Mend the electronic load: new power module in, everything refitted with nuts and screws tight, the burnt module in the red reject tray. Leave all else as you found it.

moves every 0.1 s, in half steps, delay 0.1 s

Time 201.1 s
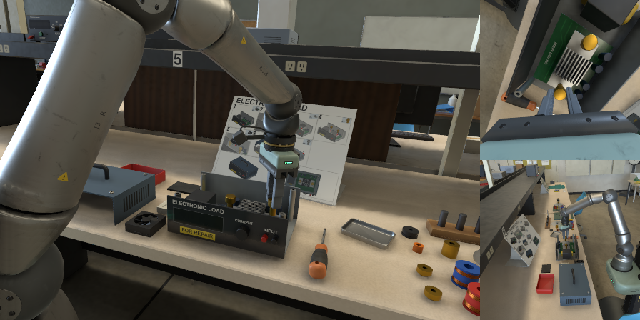C517 R523577414501600500474500597023e468482352

R502452499500502500500
R505436497500510500500
R514434497500524500500
R529454491500552500500
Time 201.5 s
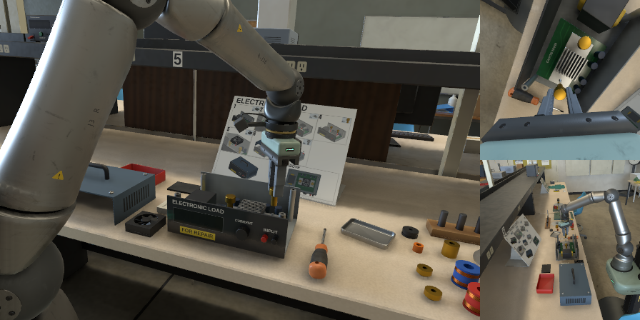C517 R524568414501600500477500597023e465481351

R543482487498578501500
R553498484499590503500
R553500484500594500500
R553500484501596497500
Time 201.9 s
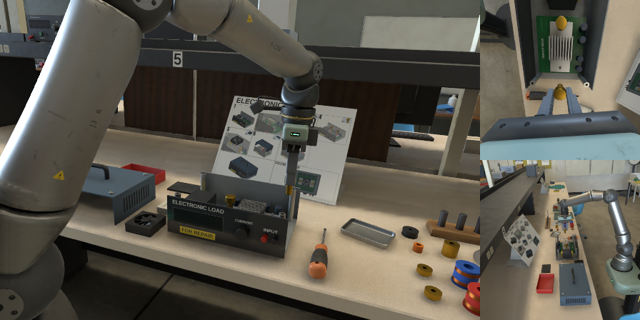C517 R532562411500600499529501596023e467482352

R553500484499596498500
R554500481500596500500
R554500481500596500500
R553500484500596500500
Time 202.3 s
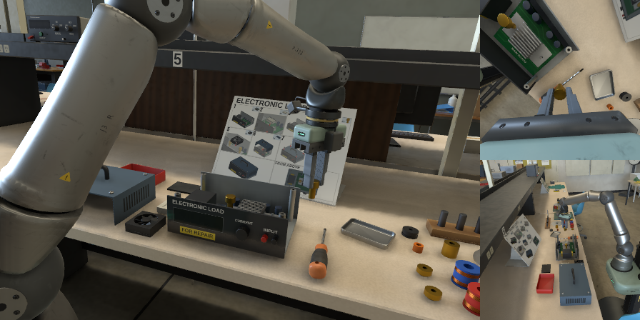C517 R544562408500600499586500552023e473485356

R553500484500594500500
R553500484500594500500
R552502482500594500500
R549510484499588498500
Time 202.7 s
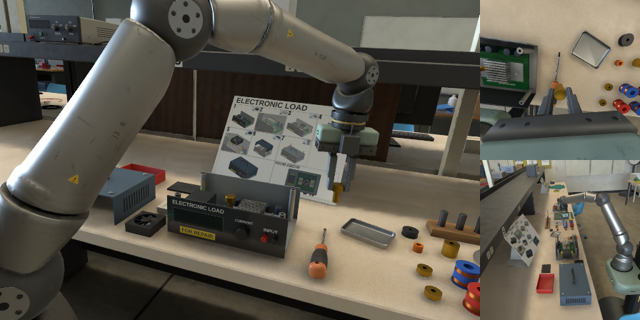C517 R556562404499600500598501481023e479490360

R542520486499576498500
R526544493500548500500
R511562499502520499500
R502556499
